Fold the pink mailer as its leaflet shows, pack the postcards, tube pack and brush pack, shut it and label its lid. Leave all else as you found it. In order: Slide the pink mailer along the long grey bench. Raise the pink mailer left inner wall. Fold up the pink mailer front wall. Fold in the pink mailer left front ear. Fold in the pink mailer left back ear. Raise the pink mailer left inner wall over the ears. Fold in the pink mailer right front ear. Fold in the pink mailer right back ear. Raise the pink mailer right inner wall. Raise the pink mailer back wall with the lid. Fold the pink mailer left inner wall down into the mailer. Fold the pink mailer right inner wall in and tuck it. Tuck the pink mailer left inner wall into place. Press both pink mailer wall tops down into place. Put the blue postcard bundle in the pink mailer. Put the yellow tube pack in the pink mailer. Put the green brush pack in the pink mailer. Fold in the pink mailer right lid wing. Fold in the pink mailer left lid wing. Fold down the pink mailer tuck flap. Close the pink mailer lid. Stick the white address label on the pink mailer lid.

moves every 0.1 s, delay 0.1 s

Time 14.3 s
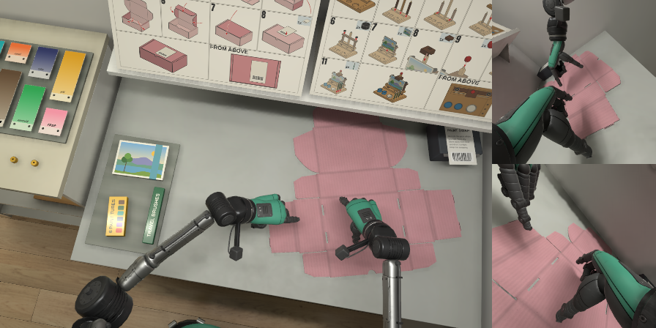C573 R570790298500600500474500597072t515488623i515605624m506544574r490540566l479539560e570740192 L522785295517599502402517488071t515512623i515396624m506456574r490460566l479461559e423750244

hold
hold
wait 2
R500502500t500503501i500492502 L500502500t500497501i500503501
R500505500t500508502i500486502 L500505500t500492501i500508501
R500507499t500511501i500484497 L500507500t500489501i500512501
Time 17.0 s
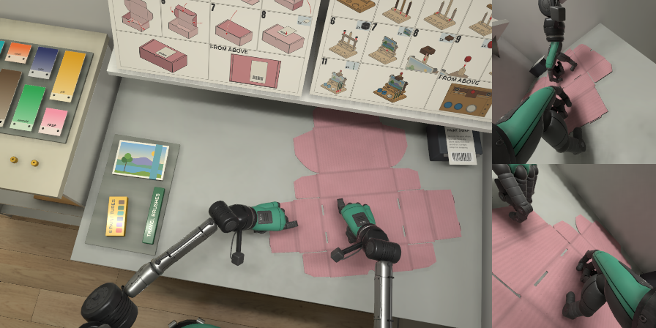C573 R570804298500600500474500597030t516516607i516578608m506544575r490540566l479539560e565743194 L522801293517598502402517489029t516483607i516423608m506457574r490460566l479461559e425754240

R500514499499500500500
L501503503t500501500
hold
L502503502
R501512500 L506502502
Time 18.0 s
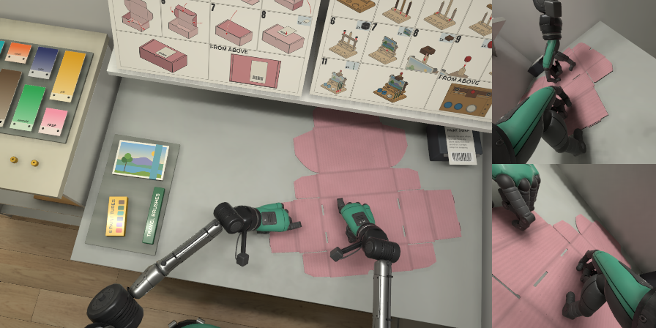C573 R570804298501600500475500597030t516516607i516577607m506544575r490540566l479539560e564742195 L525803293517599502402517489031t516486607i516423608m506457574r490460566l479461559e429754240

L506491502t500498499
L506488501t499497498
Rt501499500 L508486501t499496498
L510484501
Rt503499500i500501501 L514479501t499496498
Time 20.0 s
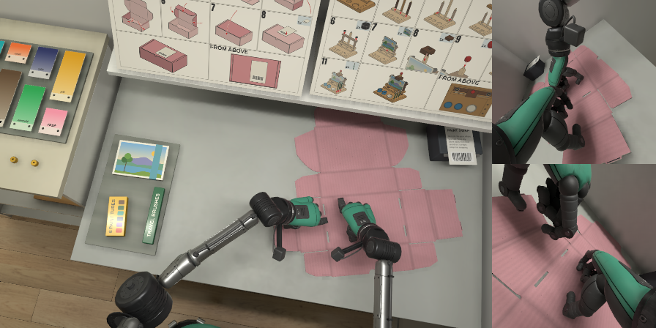C573 R571804298501600500474500597029t516517607i516578607m506544575r490540566l479539560e565742195 L539790294500600500401500488019t517477607i517430608m506457574r490460566l479461559e446742246

L493501501499500510500t500499500
L497501501t500498499i500504499m500500499r500500499
Lt500499500i499500500m500500501r500500501
Ri499502501 Lt500497499i500503499m500499500r499500500
Lt501490497i502509497m500500498r500500498l500500498
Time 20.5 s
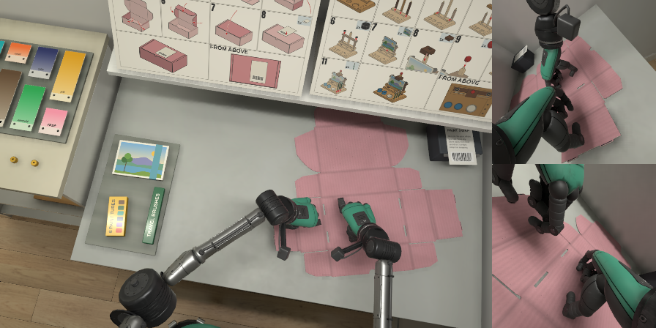C573 R571804298501600500474500597029t516516607i516577607m506544575r490540566l479539560e565742195 L536790294486599499402486489015t517475606i517434607m506457574r490460565l479461559e449739248

Rt506497500 Lt501496500i501504500m500500501r500500501l501500500
Lt500498501i500503501m500500501r500500501l500500501
Lt500500502i500503502r500500501
Lt500498501
Lt500496500i500505500
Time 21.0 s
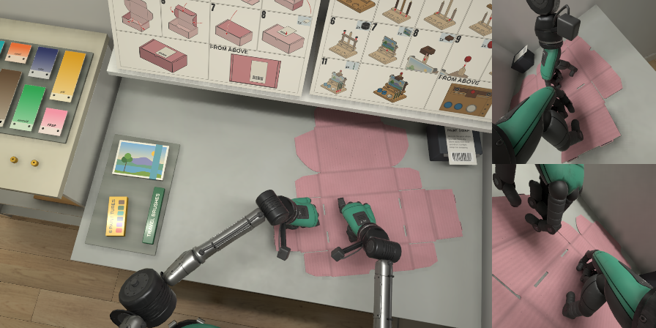C573 R571804298501600500474500597029t516516607i516577607m506544575r490540566l479539560e565742195 L536790294486599499402486489007t517469606i518439607m506457574r490460566l479461559e449739247

Rt506496500 Lt500496500i500505500
Lt500496500i500505500
Lt500497500i501505500
Rt505496500 Lt500497500
Lt500497500
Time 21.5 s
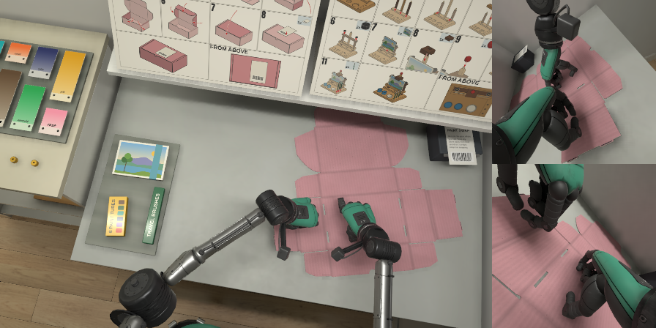C573 R571804298501600500474500597029t516516607i516577608m506544575r490540566l479539560e565742195 L536790294486599499402486489000t518463607i519447608m506456574r490460566l478461560e449739247

Lt500496500
Lt500495500
Ri499503501 Lt501495497i501506497l501500499
Rt504496500 Lt500498498i500503498m500500497r500500497l501500497
Li500503498
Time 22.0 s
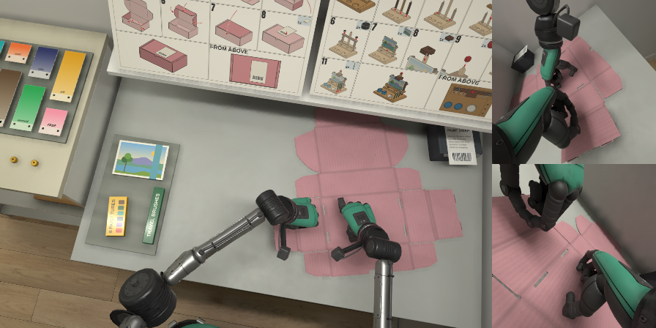C573 R571804298501600500474500597030t516516607i516578608m506544575r490540566l479539560e565742195 L536790294486599499402486489000t518460607i520449608m506456574r490460566l479461559e449739247

Lm500500497r500500497l500500497
Lm500500497r500500497l500499498
Lm500500497r500499498
L501501502
Li501502499r500499499
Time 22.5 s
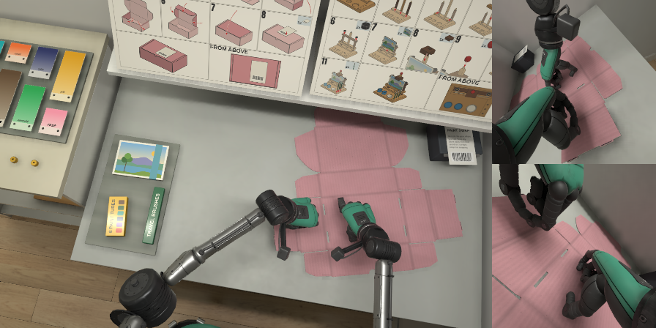C573 R571804298501600500474500597030t516516607i516578608m506544575r490540566l479539560e565742195 L536790294486599499402486489000t517460607i519449608m506456569r490459561l479460555e449739247

hold
Ri499502501 Li500501499
Lt501498499
Rt503496500i499501501 L500497501500500498500t500501499i500499499
L500491501500500494500t498510501i498488501m500500502r500500502l500500502
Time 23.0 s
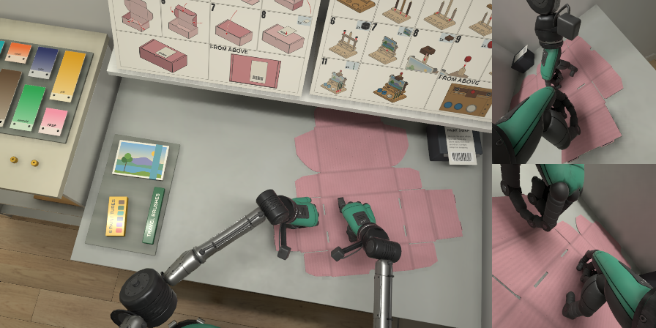C573 R571804298501600500474500597030t516516607i516578608m506544575r490540566l479539560e565742195 L536790294487599499402487489000t517460606i519449608m506456568r490459561l479460555e449739247

Rt503496501 L500485501501500489500t498520501i497478501m500501504r500502503
L499480501502500485500t498521501i497476500m500501504r500502504
L498478502502500484500m500500504r500501503l500500502
L496479502501500483500t500506499e473511498
L491486501501500483500r500499501
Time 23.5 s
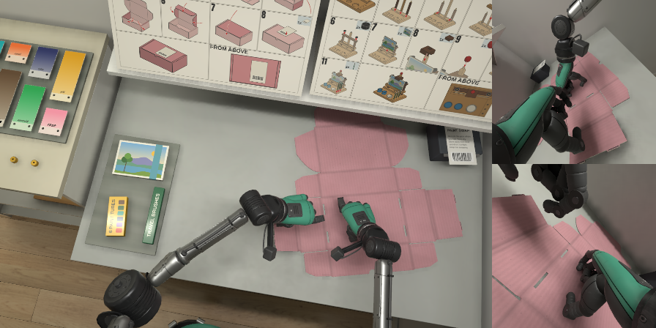C573 R570804298501600500474500597030t515516607i516578608m506544575r490540566l479539560e565742195 L536780294509600502401510489029t515483607i516422608m506457574r490461565l478460558e440744247

Rt504497500 L484495500502500483500i500501500
L476503499502500483500i500501500l501501501
L470511498502500482500
Ri500501500 L474513499501500486500
Rt504498500 L486508500
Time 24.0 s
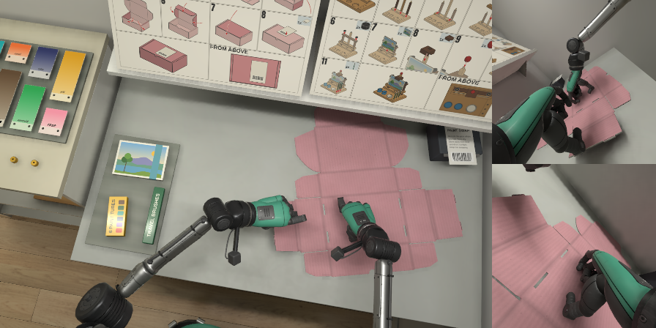C573 R570804298500600500474500597030t515516607i516578608m506544575r490540566l479539560e565742195 L528779294537593505408537490029t516484607i516422608m506457574r490460566l479461559e422754241

R499511497
hold
L501502501
L500509501
Ri500500501 L499522501500500501500
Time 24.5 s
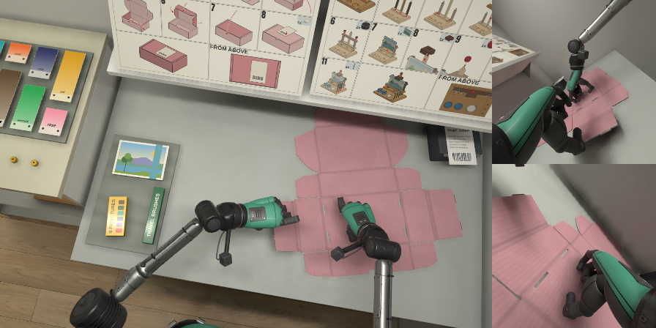C573 R570804298501600500474500597030t515516607i516579607m506544575r490540566l479539560e565742195 L524781293542591505410542490029t516484607i516422608m506457574r490460566l479461560e419756238

L501535501499500503500
L504545502499500504500
Ri500499501 L511537503500500502500
L520516502500500498500
L524494503500500499500
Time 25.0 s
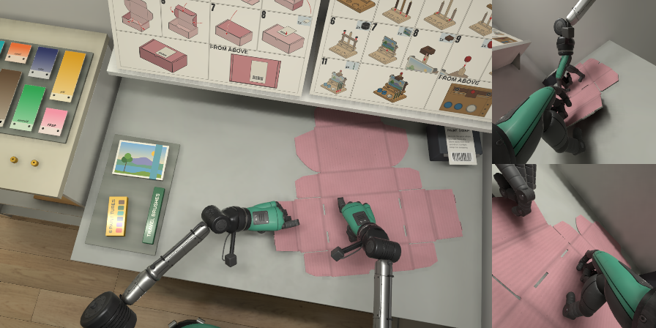C573 R570804298500600500474500597030t515516607i516578608m506544575r490540566l479539560e565742195 L527798294539592504409540490029t516484607i516422608m506457574r490460566l479461560e424758236

L521484503500500503500
L518483503499500510500
L517488502498500515500
Ri500499500 L517493502498500520500t501500500
L516496501497500524500
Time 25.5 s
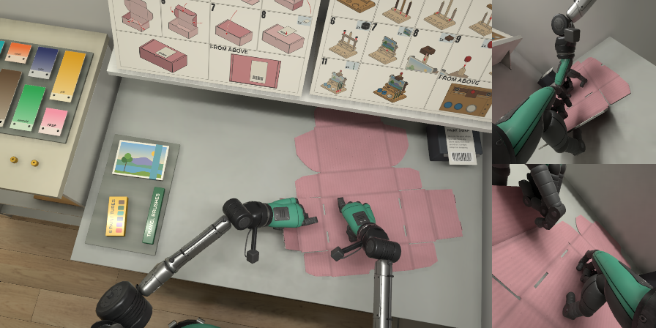C573 R570804298501600501474500597030t515516607i516578608m506544575r490540566l479539560e565742195 L536792295529596503405529490030t516484607i516422608m506457574r490460566l479461560e434753241

L511497501498499521500i500506500
Rt504498501 L503498501499499513500i501508500
L497500500499500507500t500494499i501505498m500500499r500500499l500500499
L495500500499500505500t501485497i502509496m500500497r500500497l500500498
L495500500499500505500t502478494i503514493l500500497
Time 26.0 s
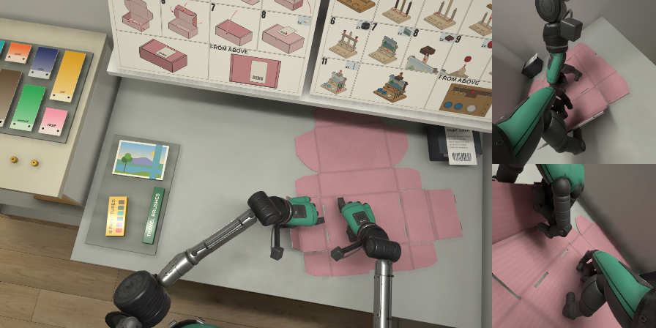C573 R570804298501600500474500597030t515516607i516578608m506544575r490540566l479539560e565742195 L538791295500600500401500489024t516481607i517430606m506457574r490460565l479461559e445743247

L495500500499500505500t502480494i502514494m500500497r500500497
L497500500500500504500t502488496i501510497m500500497r500500497l501499497
L499500500500500502500t502488496i501507500m500500497r500500497
Lt502488495m500500497r500500497l501499498
Lt503482492i501509498m500500497r500500497l500500498
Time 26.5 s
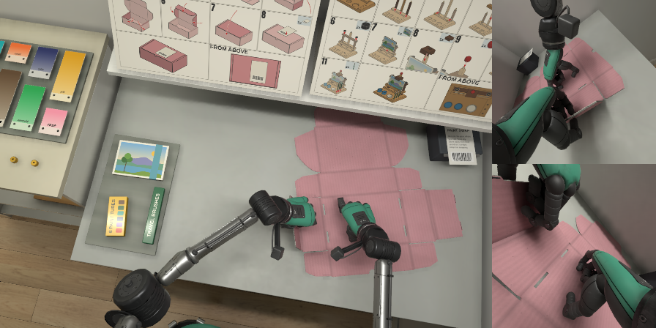C573 R570804298501600500474500597030t515516607i516578608m506544575r490540566l479539560e565742195 L535791294493600500401493489000t517465603i520447601m506457568r490459562l479460555e446742247

Rt503498500 Lt503481491i501510497m500500497r500500497l500500498
Lt503480489i501511495m500500497r500500497l500500498
Lt503479487i501513493r500499497l500499498
Lt504478486m500499498
Lr499499498
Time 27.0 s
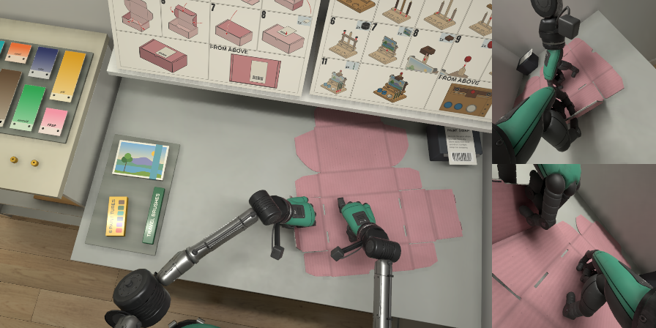C573 R570804298501600500474500597030t515516607i516578607m506544575r490540566l479539560e565742195 L535790294493600500401493489000t517464606i520448604m506456565r490457559l479459552e446741247

Lt504478485i502513491m500499498r499500498l500499499
Rt503499501
hold
L499504500500500498500
L496509500500500494500
L493514500501500489500
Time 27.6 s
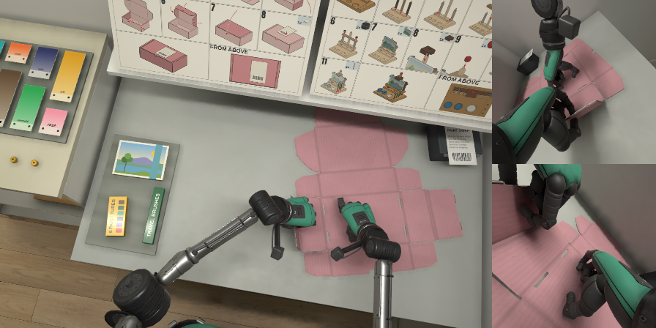C573 R570804298501600500474500597030t515516607i516578607m506544575r490540566l479539560e565742195 L535791294494600500401494489000t517463606i520448605m506455563r489456557l478458551e445742247

Rt503498501 L490517500502500485500
R499504498t503492506i499505507 L488516500502500483500
R499491498t503485512i498513516 L488512500502499483500
R499479498t502483516i499514518 L481508501501503486500
R500472498t501492511i501508512 L469506502500509490500
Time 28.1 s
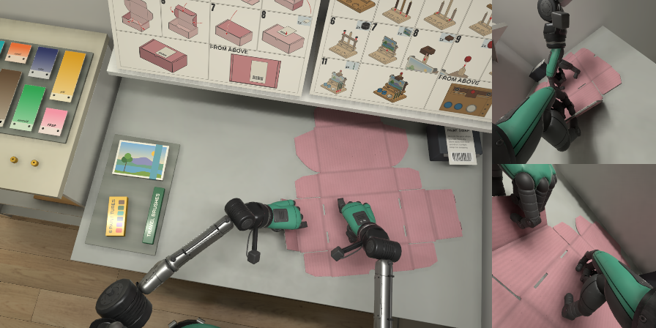C573 R570803298500600500474500597032t517514610i516578611m506544575r490540566l479539560e566742194 L532796294517599502402517490000t517463606i520447604m506455562r489457557l478458551e432752242

R495474496500498500500t498500505i501501503 L460503504500514493500
R486485491500495500500t499503501i500499499 L457502504500516495500
R478496486500494500500 L459502503500516495500
R477499485500493500500t498500500i500501499 L460502503499517495500
R477500485499493500500t498500500 L460501503499516494500
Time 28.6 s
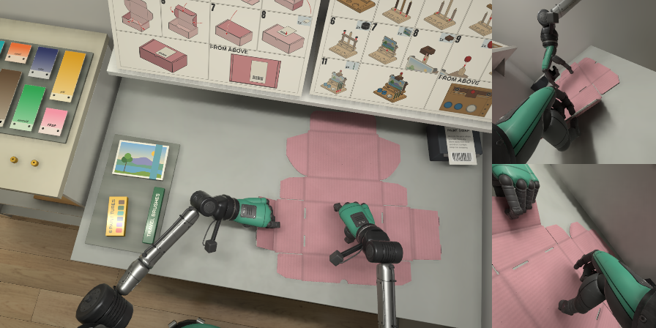C573 R565793295500600500469500595049t517503624i515590626m506544575r490540566l479539560e570744189 L514797295533594497406533511000t517463606i520447604m506455562r489457557l478458551e421754240

R477500486499492500500 L459501503499515494500
R476500485500492500500 L459501503498514495500t504480486i503515490r500500499e493489508
R476500485500493501500 L459501503498513496500
R477499485500493501500e504503491 L458500503499512497500
R477499485499493500500e504503492 L459500502499512498500
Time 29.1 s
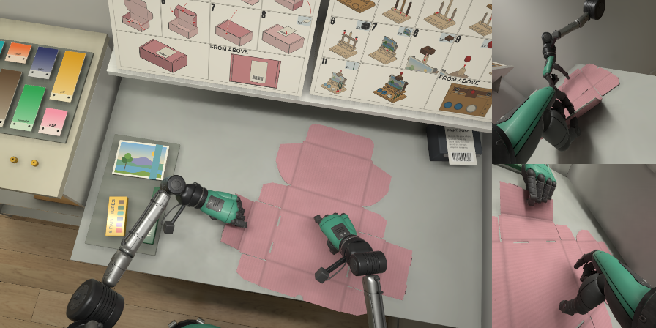C573 R553793287501600500457500590049t515503624i515590625m506544575r490540566l479539560e571748183 L493798296540590485416543533000t517463606i520447605m506455562r489457556l478458551e418750243

R479499487499493500500 L464500503499511500500
R484500490499495500500 L472501501500509501500
R490499494500497500500 L482500501500505501500
L492500500
hold
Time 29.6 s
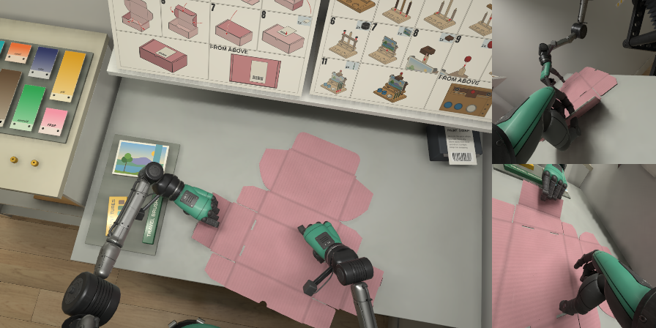C573 R544792281501600500448501586049t515503624i515590625m506544575r490540566l479539560e572750180 L478798297539590478423544545000t517463606i519447605m506455562r489457556l478458551e417746247

R500500500
L500500500500501500500
hold
hold
hold
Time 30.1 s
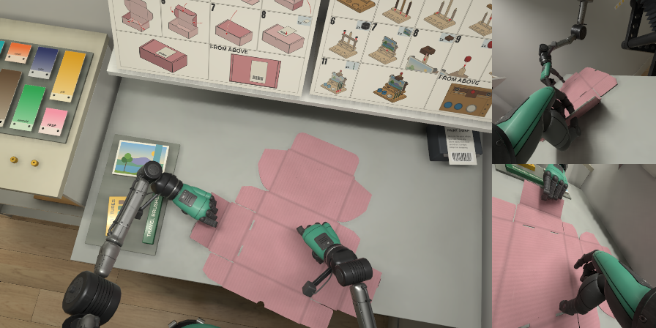C573 R543792281501600500448501585049t515503624i515590625m506544575r490540566l479539560e572750180 L476798297538590477423545546000t517463606i519447605m506455562r489457556l478458551e417745247

hold
L500500499
hold
L500500499
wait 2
Lt501489494i502508495
Lt500500501i500501500
Lt500501500i500499500
Lt500501499i500498500
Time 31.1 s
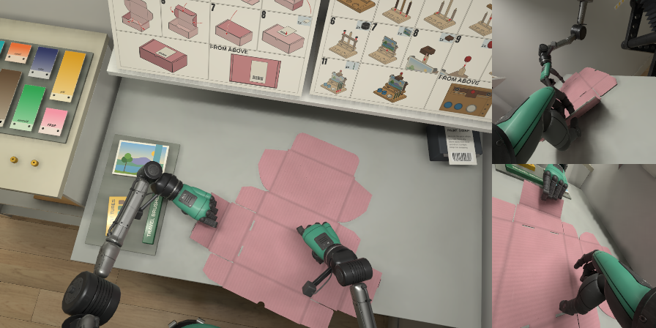C573 R543792281501600500448501585049t515503624i515590625m506544575r490540566l479539560e572750180 L476798297538590477423544546000t517463607i519447605m506455562r489457556l478458551e417745247

Lt500502499i500498500
Lt500502499i499497500
Lt500504500i499497500
hold
Lt500501500
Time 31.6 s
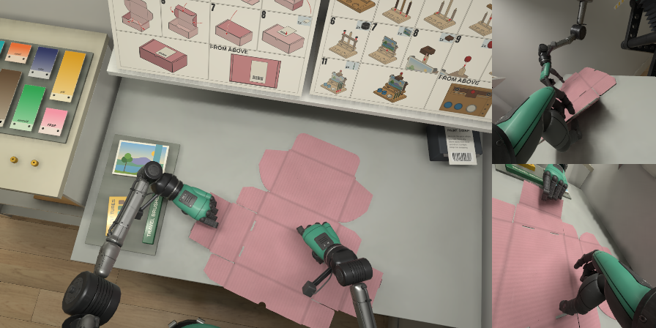C573 R543792281501600500448501585049t515503624i515590625m506544575r490540566l479539560e572750180 L476798297538590477423544546004t517468606i519443605m506455562r489457556l478458551e417745247

hold
L496496501500498500500
L490490504500496500500
L483483508500493501500
L478476511500491501500
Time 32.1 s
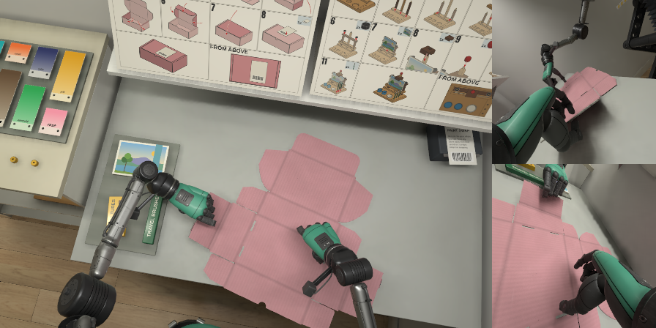C573 R543792281501600500448501585049t515503624i515590625m506544575r490540566l479539560e572750180 L474795298539590479421544543005t517468606i519442605m506455562r489457556l478458551e414746246

L479473505501488502500t500505500i499493501m500501505r500500503l500501501
L487471493502485505500t500510501i498486502m500502507r500502506l501502505
L495470482502484508500t498512501i497482502m500502508r500501503l500502504
L503471475502482508500t499511501i498487501m500500506r500502505l501501506e451493472
L515478466502477504500m500499504
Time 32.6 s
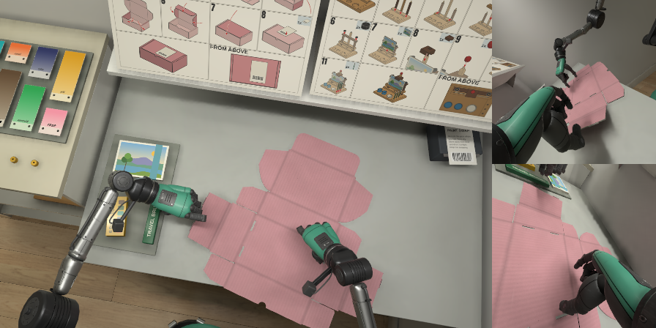C573 R543792281501600500448501585049t515503624i515590625m506544575r490540566l479539560e572750180 L467781297534593491409536523023t516479607i516426607m506457570r490458561l478460555e395746237

L527485458502473501500m500499503r500502503l501500504
L534492455502472498500r500500502l500500502
L536496456502472496500t500500499r500500502
L534498460502475495500
L531497464501478494500e500517478
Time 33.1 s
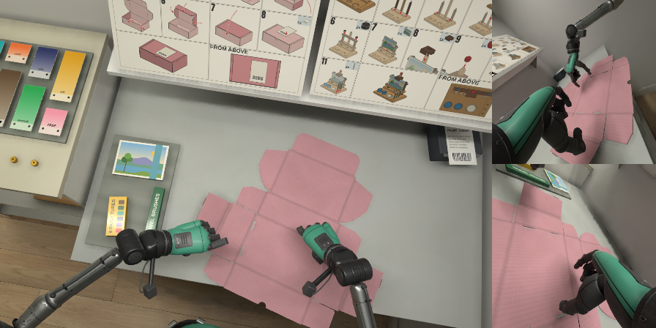C573 R543792281501600500448501585049t515503624i515590625m506544575r490540566l479539560e572750180 L479776278533594509408534484030t516484607i516423607m506456574r490460565l479461559e374740222

L529498467501480495500e517544466
L528503467501479496500e534561450
L530508466502477497500
L531514464502475497500
L530527466502477497500
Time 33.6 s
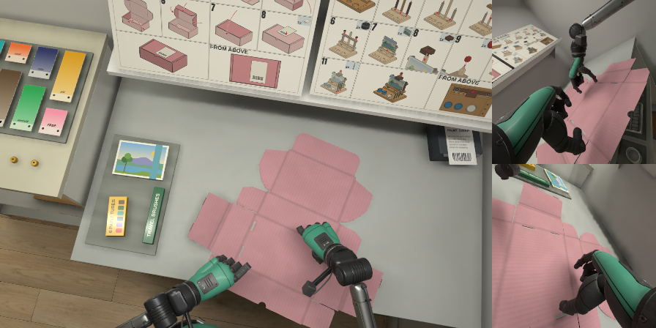C573 R543792281501600500448501585049t515503624i515590625m506544575r490540566l479539560e572750180 L496777259535590526426543449030t516484607i516423607m506456574r490460566l478461560e385761201

L527542468502481497500
L521544475502487499500e536504440
L514535483501493500500e519499469
L507520492501497500500e506499491
Le500500499
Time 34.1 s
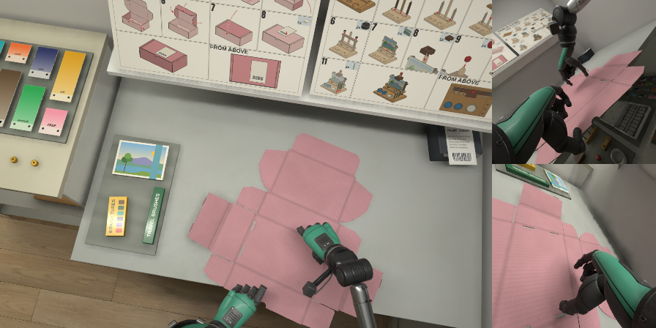C573 R543792281501600500448501585049t515503624i515590625m506544575r490540566l479539560e572750180 L507794246531588536443547433030t516484607i516422607m506456574r490460566l479461560e406770168

hold
hold
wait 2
L499500501
hold
L499500501
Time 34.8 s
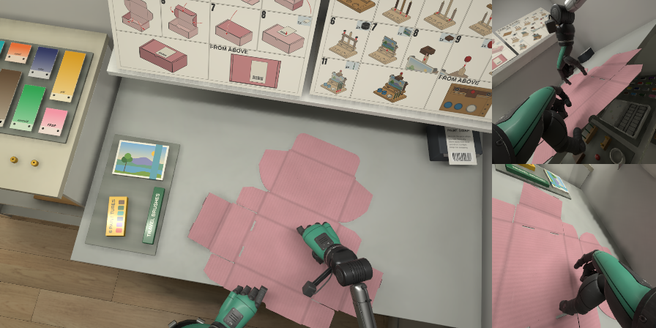C573 R543792281501600500448501585049t515503624i515590625m506544575r490540566l479539560e572750180 L507795246531588536443547433030t516484607i516422607m506456574r490460566l479461560e406770168

hold
hold
hold
R501513498 L501512500
R501525496500501501500 L503524500e499501505
R501527495 L503525500499499500500e499501506
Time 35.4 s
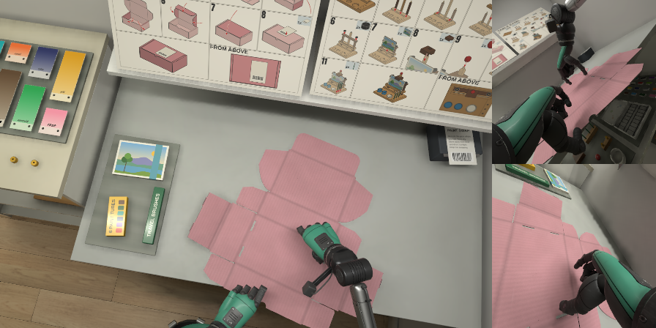C573 R543794281501600500448501585049t515503624i515590625m506544575r490540566l479539560e572750179 L507797247531588536443547433030t516484607i516422607m506456574r490460566l479461560e406770168

R501519497501501500500 L502518500
R501510498 L501509500
R501510497
hold
hold
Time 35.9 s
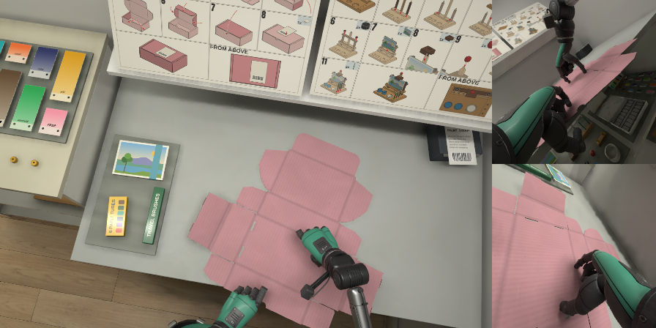C573 R543800280500600501449500586050t514502624i515591625m506544575r490540566l479539560e571752178 L508805246530588536444547432030t516484607i516422607m506456574r490460566l479461560e407771169

hold
hold
Rt501501501 L501500501
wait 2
L505500509
L508498516
Rt501500500i500498500 L509490518500502501500
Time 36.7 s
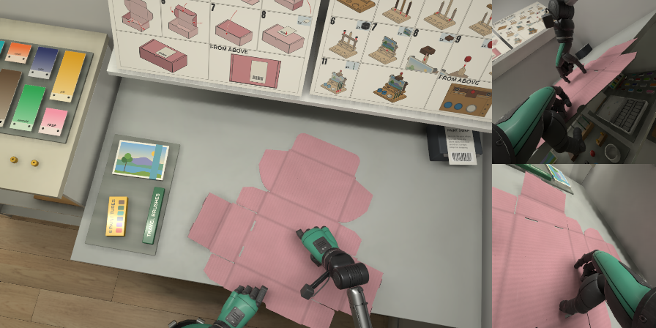C573 R543800279501600500449500586049t514503625i515591625m506544575r490540566l479539560e571752178 L509805247530588536444547432030t516484607i516422607m506456574r490460566l479461560e407771170

Rt501504500i500494500m500500499l500500499 L508481516499504501500
Rt501509500i501489500m500500497r500500497l501500497 L509471515498507501500
Ri501490501 L510466515498510502500
Rt501507501i501495501m500500497r500500497l501500497 L513467520498511502500
Rt501504500i500500501m500500497r500500497l500500498 L515472526497511502500
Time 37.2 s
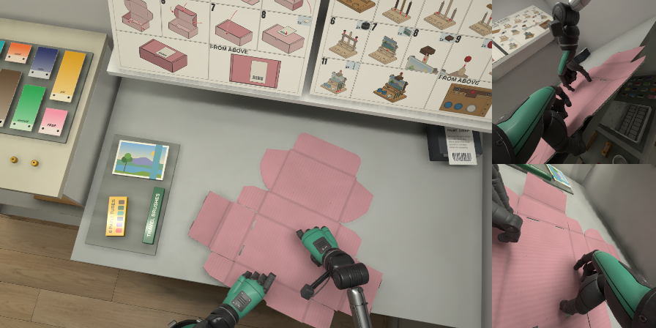C573 R543800279501600500449500586045t514504624i515585625m506544572r490540564l479539558e571752178 L513795255531589532437545437031t516485607i516422607m506456574r490460566l479461560e407773187

Rt500502500i500501500m500500497l500500498 L518481532497511502500
Ri500502500r500501499l500501499 L520491535497512503500t499498499
Rt501500500 L520503535498511502500
Ri501502500m500500501r500501501l500500501 L518512533498510502500t499497499
Ri501502500m500500502r500501502 L513517525
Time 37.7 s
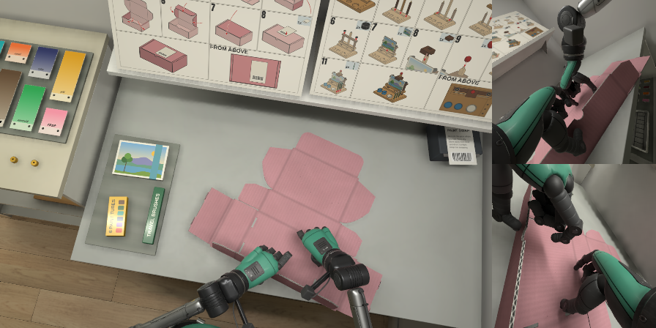C573 R544800279500600501449499586045t515506624i514587626m506544569r490540561l479540555e571752177 L520787267532592522424539448031t516485607i516422607m506456574r490460566l479461560e411769214

Rt500499500r500500502l500499502 L508516518499503500500
Rm500500502 L504511510
R500511498499500501500i501501500r500500501 L502507505500500500500
Rr500500501l501500501 L500495500t497500500
Rt502498501i501501500m500500501 L497482494500499500500t497502502i500498503
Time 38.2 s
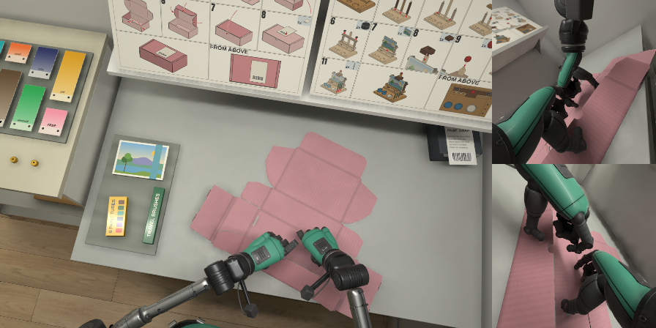C573 R543800279501600501449500586045t513506624i514589626m506544571r490540563l478539557e571752178 L525792276533593518420537453029t518483606i516422607m506456574r490460566l479461560e414767221

Rr500500501 L490467490500498500500t495509511i499492511
L479462488500498501500t496514516i500490517
Rm500500501 L461474494498497503500t495511514i500494513
L445491501496496505500t498504507i500497506
L436500505495495506500t501497502i500498501
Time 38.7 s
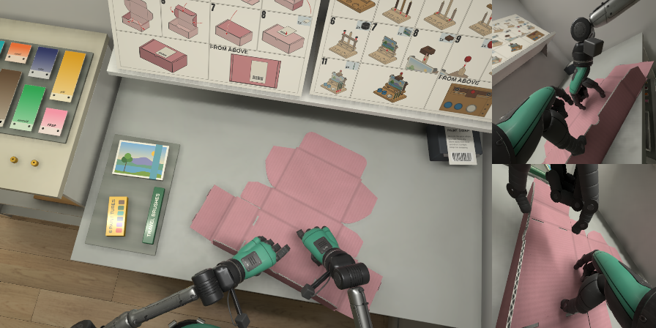C573 R544800279500600500449500586045t514506625i515588626m506544572r490541564l479539558e571752178 L515778271530593519421536450048t512496622i515411624m506456574r490460566l479461560e406765220

L434502506495496507500
L435502507495496507500t503501500
L440501506496496507500
L462501504497497505500
L485501502
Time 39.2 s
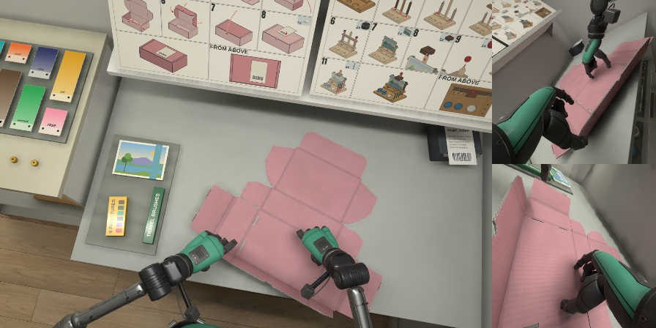C573 R543800280500600500449500586046t513505625i515588626m506544573r490541564l479539558e571752178 L482778274519597514422523442048t515496625i515409625m506456574r490460566l479461560e380752216

R501511498
hold
hold
hold
L500501501
L500502501
